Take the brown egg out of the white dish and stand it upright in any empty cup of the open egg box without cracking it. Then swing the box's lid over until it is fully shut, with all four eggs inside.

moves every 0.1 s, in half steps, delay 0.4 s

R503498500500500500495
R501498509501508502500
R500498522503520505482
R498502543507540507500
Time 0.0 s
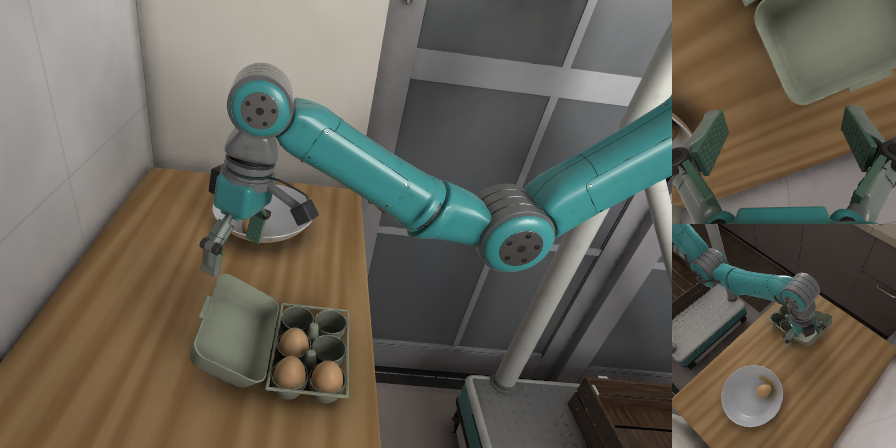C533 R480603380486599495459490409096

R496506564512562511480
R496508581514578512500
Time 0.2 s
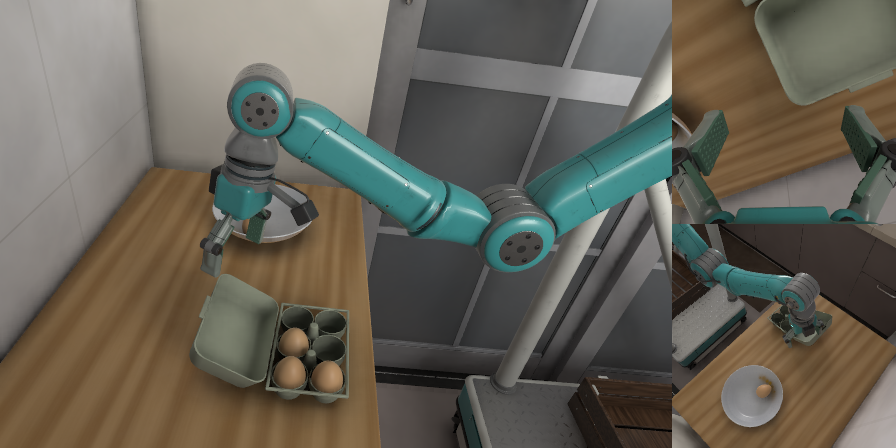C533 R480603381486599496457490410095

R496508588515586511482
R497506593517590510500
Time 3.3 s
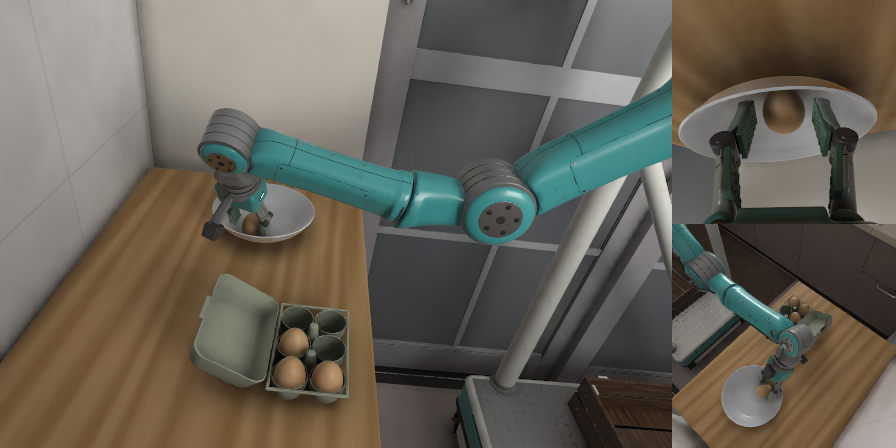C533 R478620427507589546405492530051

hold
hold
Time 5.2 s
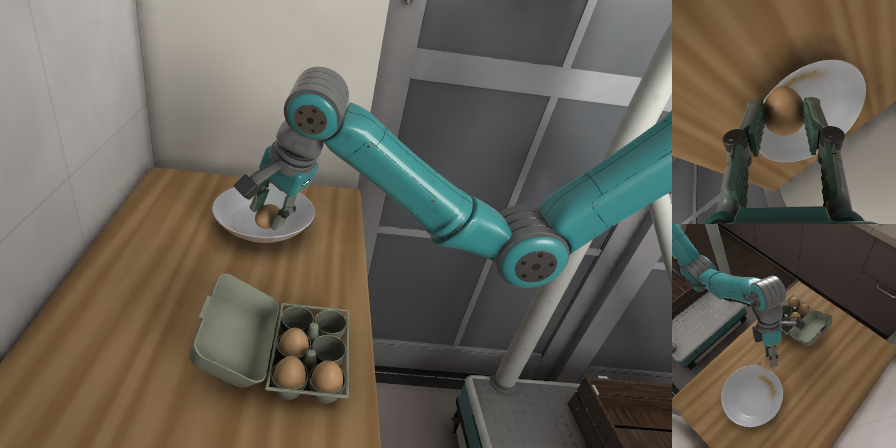C533 R492600406464591521428458555035

R558500405439514555500
R557510407436510552500
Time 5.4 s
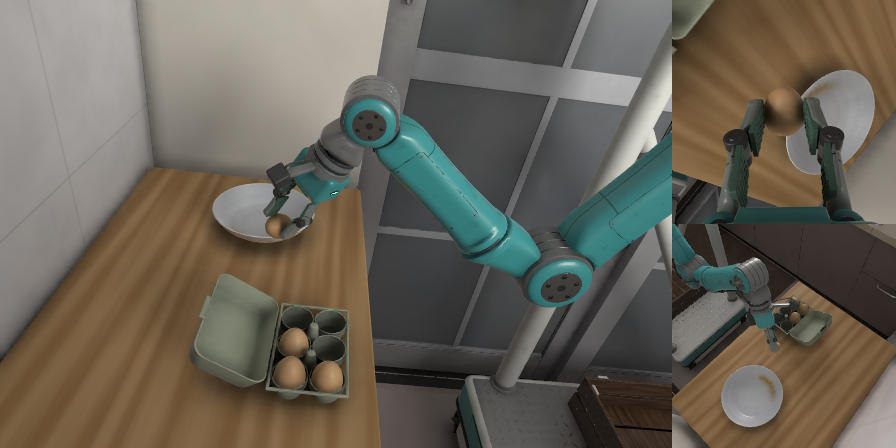C533 R500597393441581507447455571035

R556520412437508549500
R549530424447504542500
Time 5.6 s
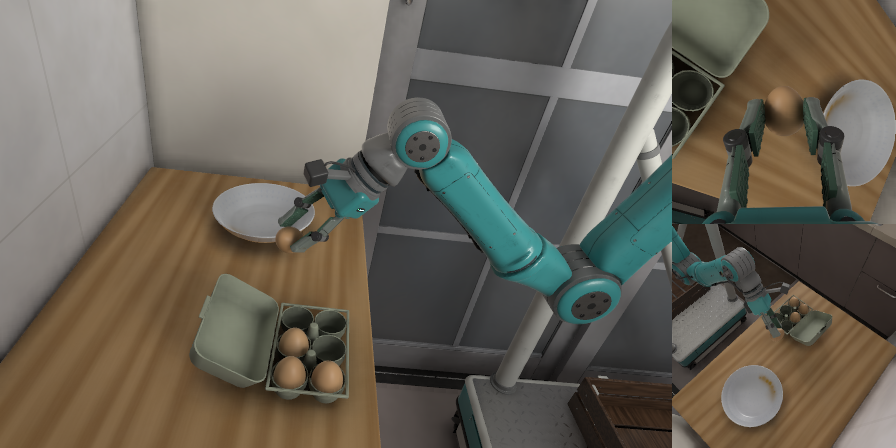C533 R504597386430571498457459581034

R541538440457500533500
R527538462472498522500
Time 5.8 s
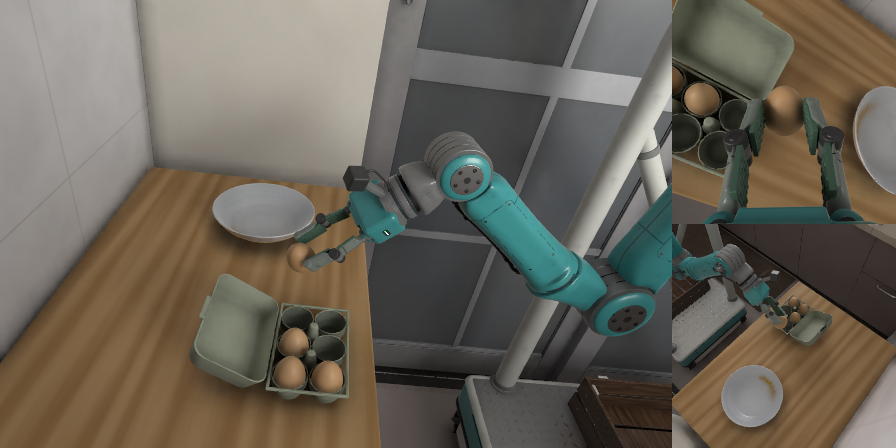C533 R510597375417554488468471590034

R515532482486498512500
R507518495
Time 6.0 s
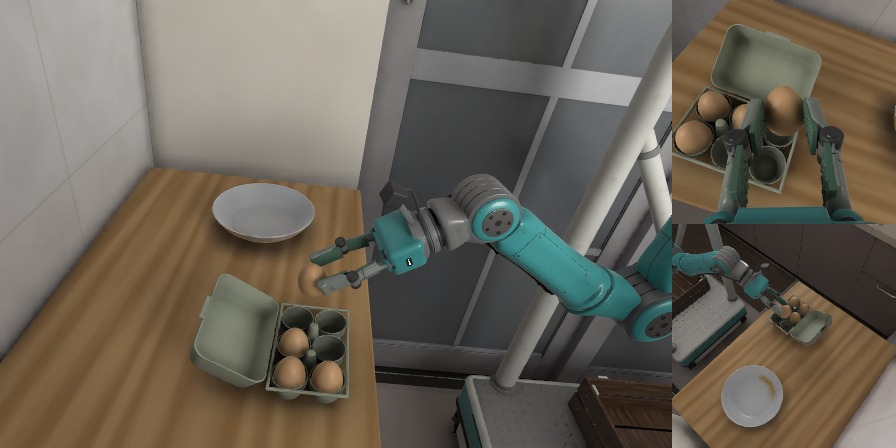C533 R517601365407532480475490596034

hold
hold
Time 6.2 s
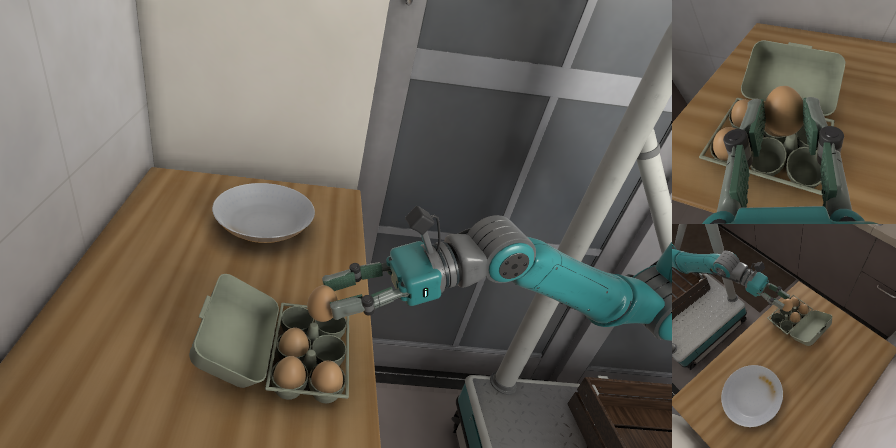C533 R520605360405521476476499597034

R504506499
R507514500
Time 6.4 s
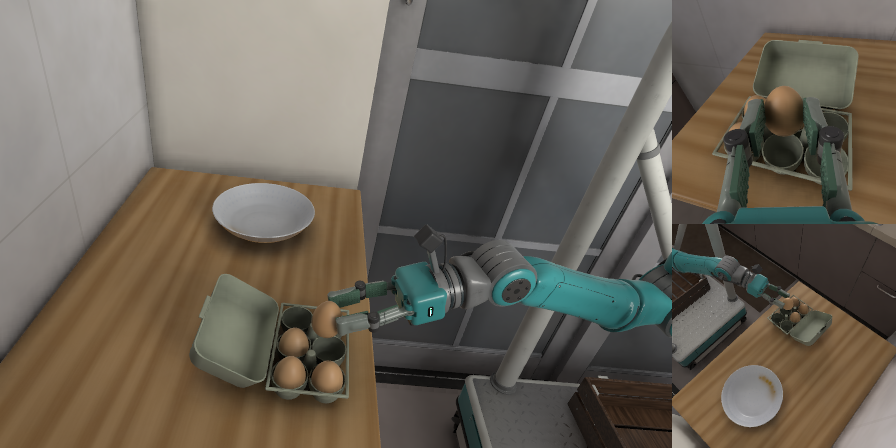C533 R520607360405519476475500597034

R509524499501500502500
R510532498503498500500
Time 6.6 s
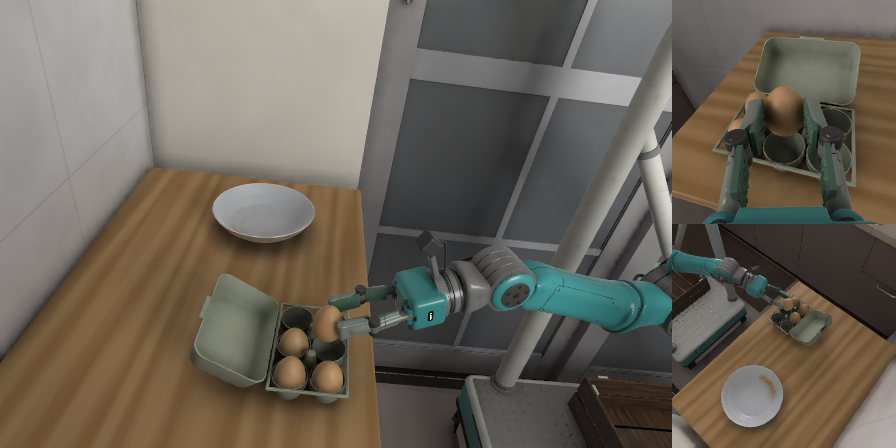C533 R520608359405519475475500597034

R509534499
R506526501501500502500
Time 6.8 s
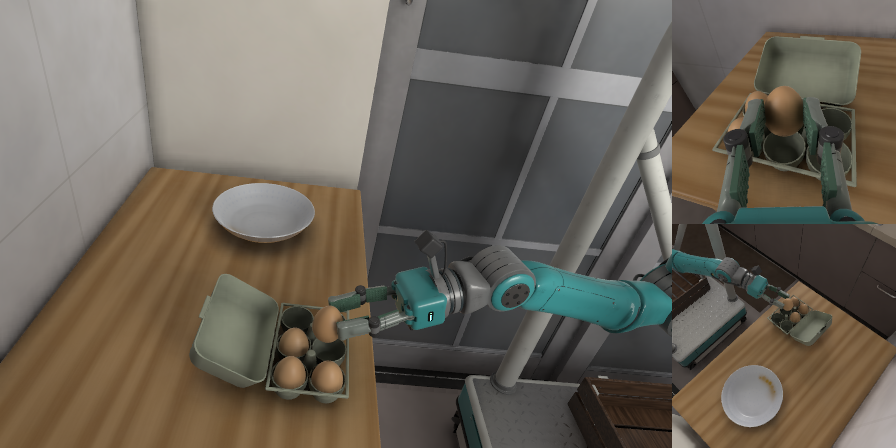C533 R521609359405519475475500597034

R503518500
R503508500500500500506
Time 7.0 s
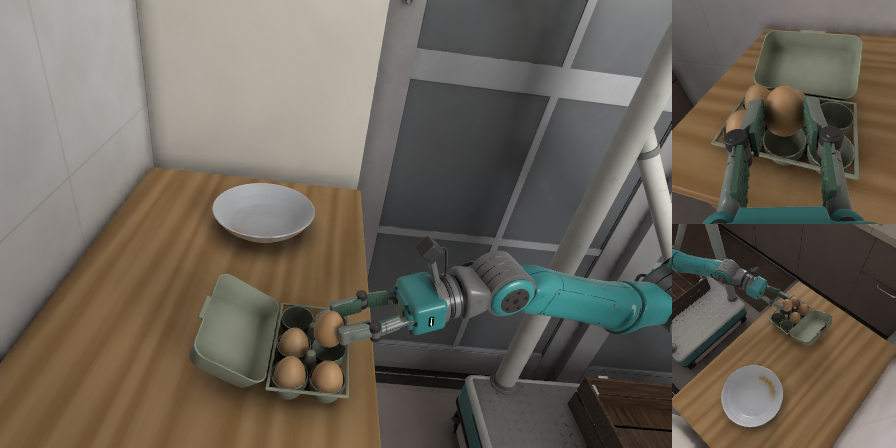C533 R522613359405519475474499597034

hold
R500500500
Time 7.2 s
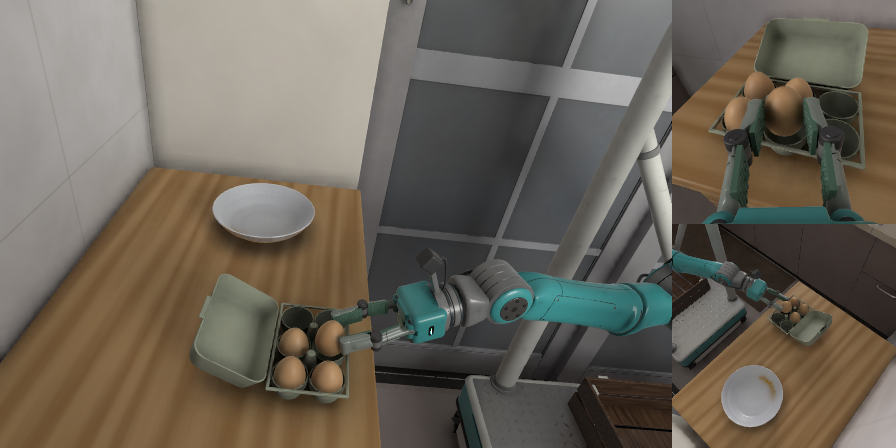C533 R522616359405519475474499597034

R500498500
hold
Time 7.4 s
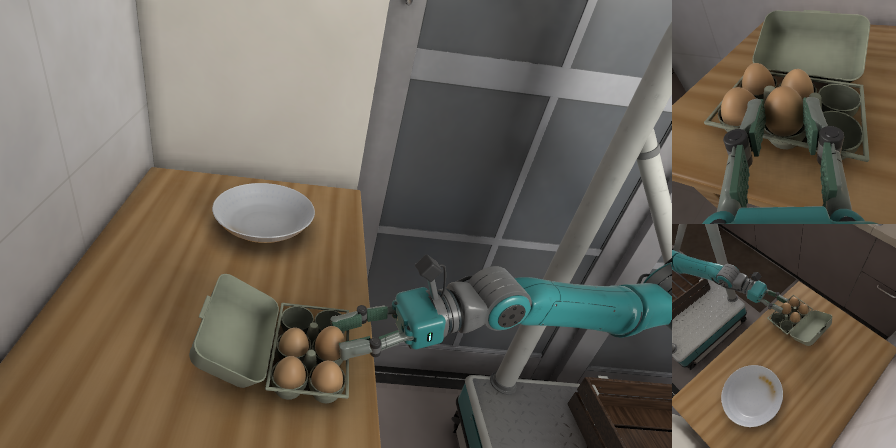C533 R522618359405519475474498597034

R503498500
hold
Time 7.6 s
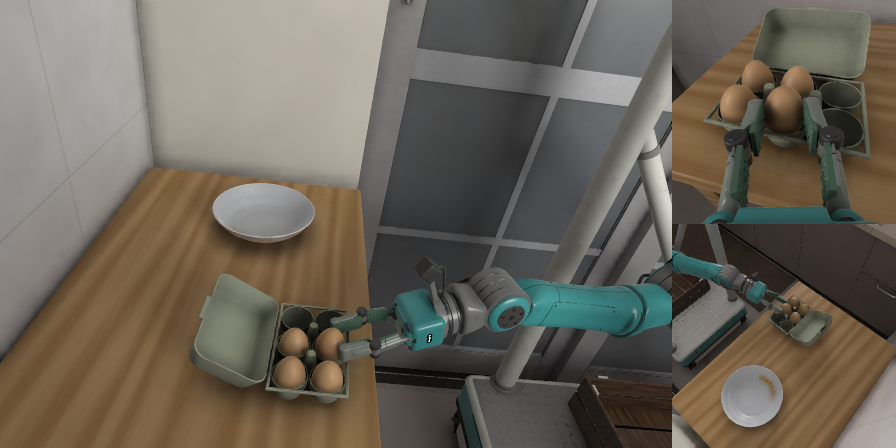C533 R522618359405519475474499597040

hold
hold
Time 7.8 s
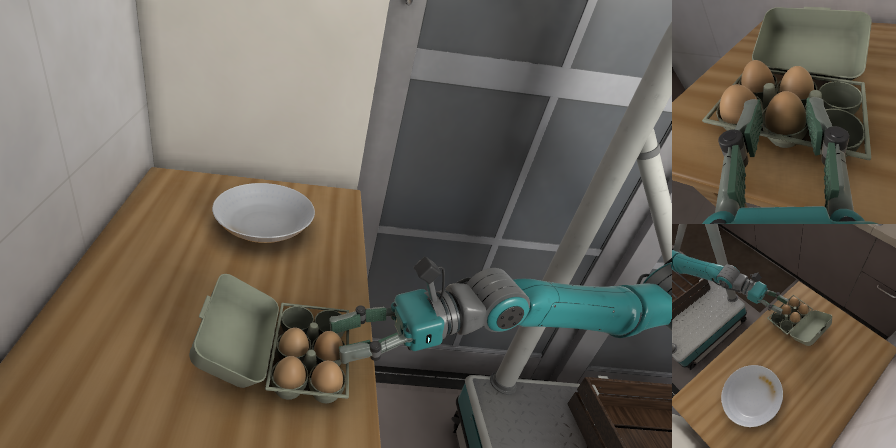C533 R522618359405519475474499597040

R503488500
R504478502499500498497
R502460506491500494500
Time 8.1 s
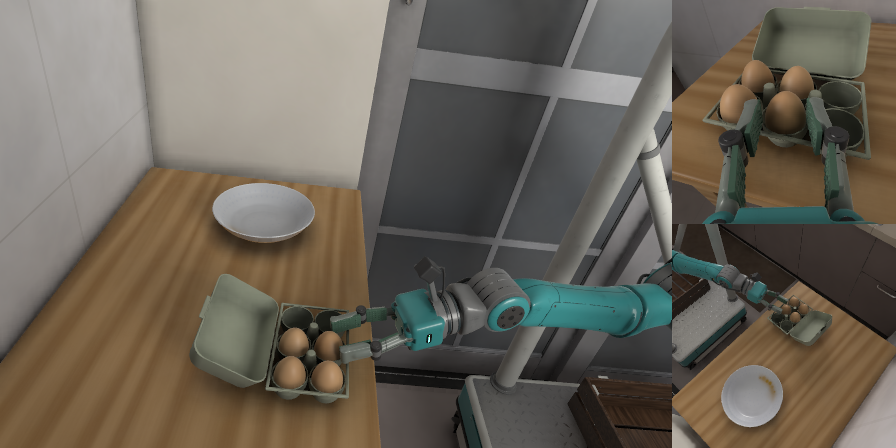C533 R522618359405519475474499597040

R494442512481500487491
R474432523465498471500
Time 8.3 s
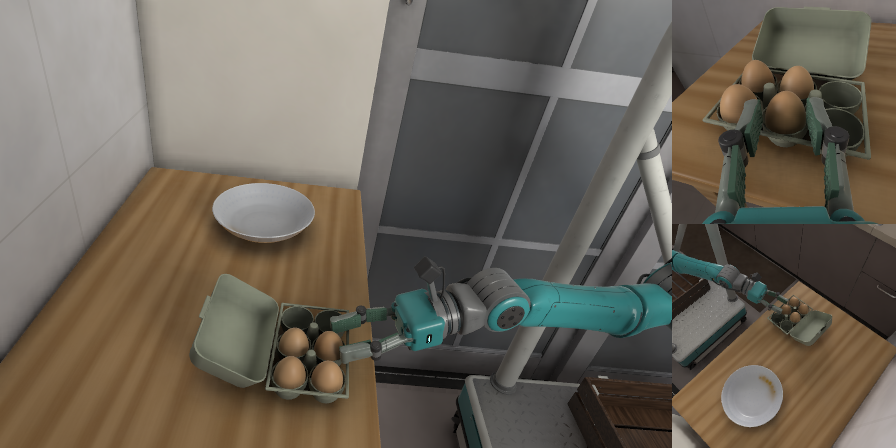C533 R522617359405519475474499597040

R456430531449498458488
R444434535439500448500
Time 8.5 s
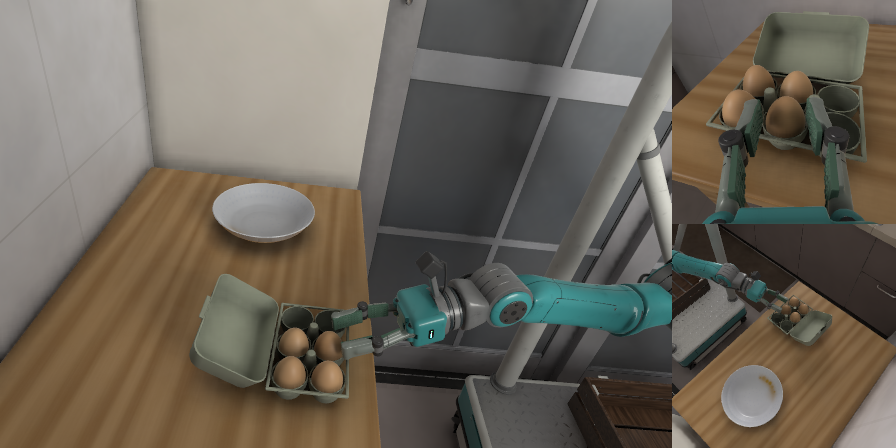C533 R522614360405520475474502597040

R436444535436502440490
R433462537435506435500
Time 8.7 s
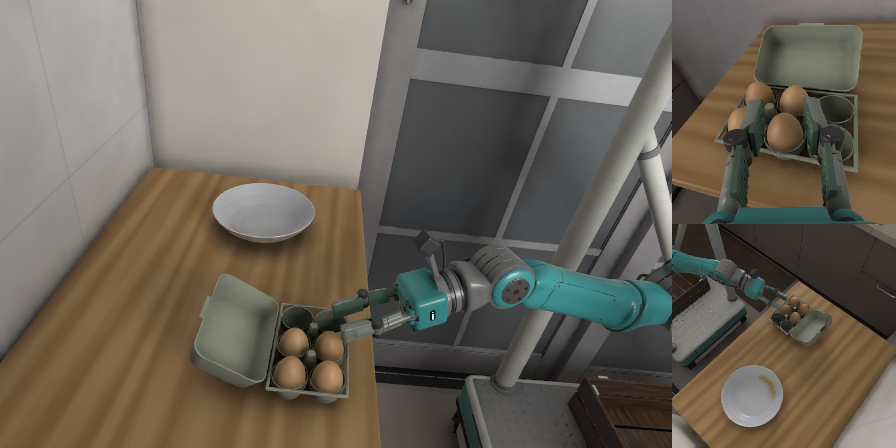C533 R519605363409529470475522594029

R432480538437508432493
R433490537441510429500
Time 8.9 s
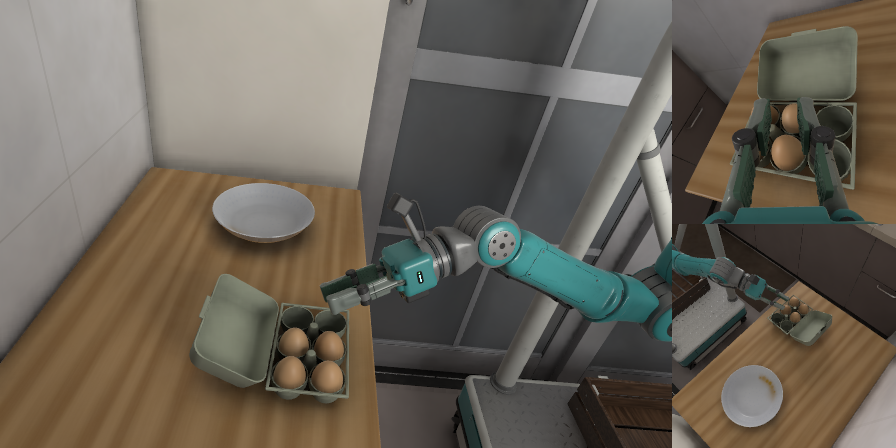C533 R514600366414536464480542589023

R433498537445512429493
R433510537448514426500
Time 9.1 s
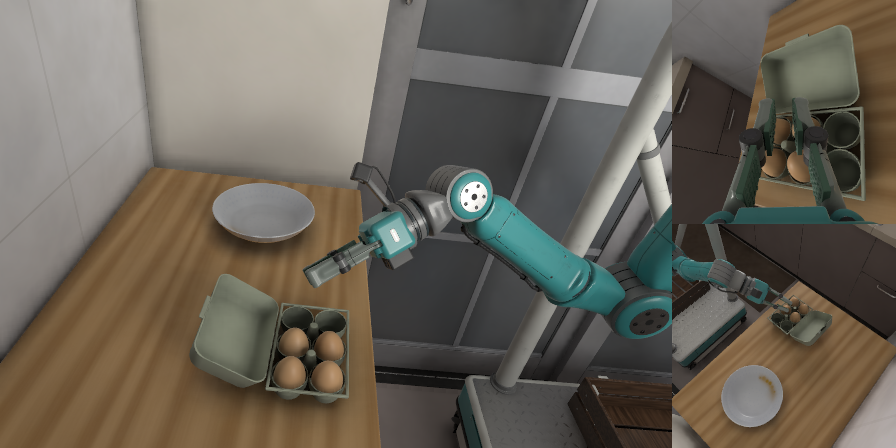C533 R504595371425547453500570571011

R433524537452514424500
R436540538454516424500
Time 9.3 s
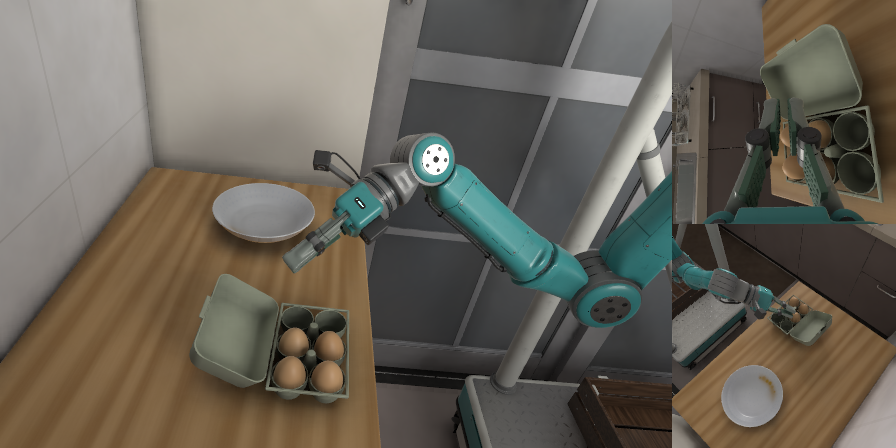C533 R497595375437554444523581553004

R438552536460516425500
R446562531469514434500
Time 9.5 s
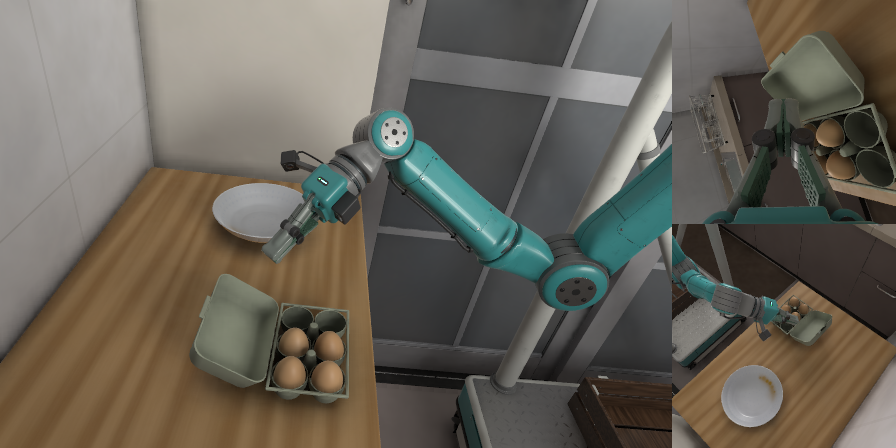C533 R489597379450558436548580535000

R456562524478510447500
R474552516487508468500
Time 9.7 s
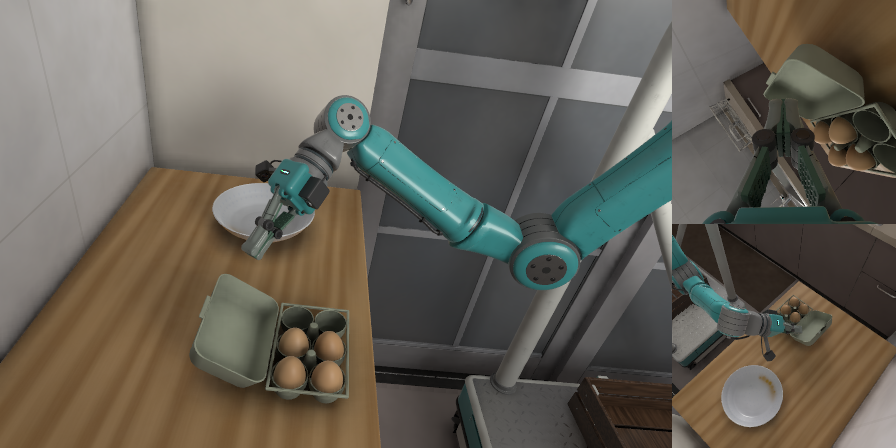C533 R484600382460559430566572523000

R490534507494504485500
R498520501
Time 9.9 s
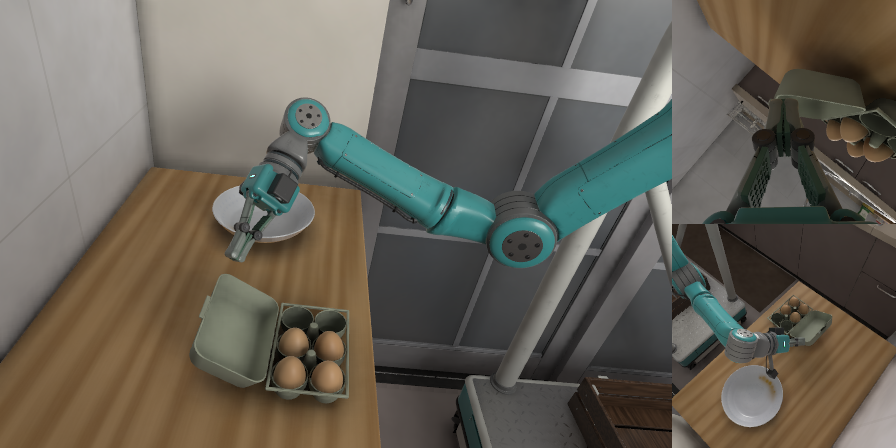C533 R477607385472558424583555511000

hold
hold
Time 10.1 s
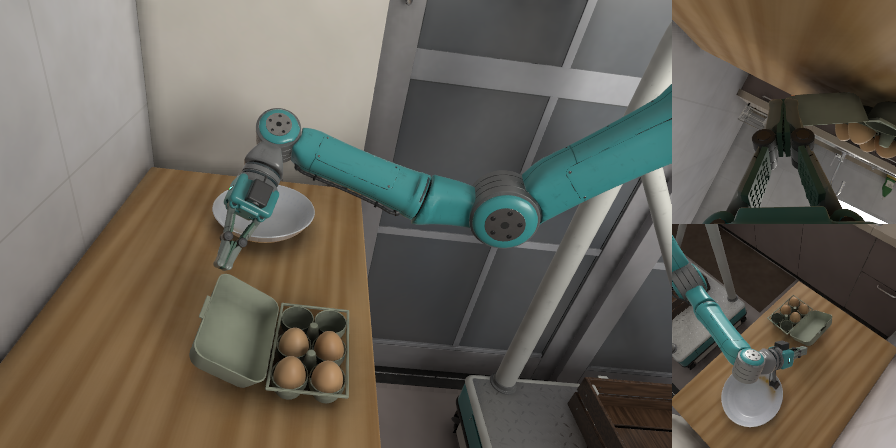C533 R474614387478557421591542505000

hold
R501506487
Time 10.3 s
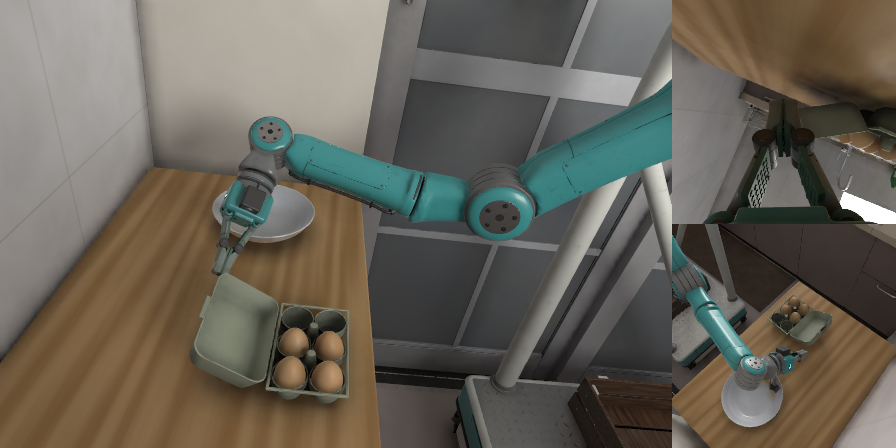C533 R473616388479557420591541505000

R497516475
R492524461
R489522456503502500500
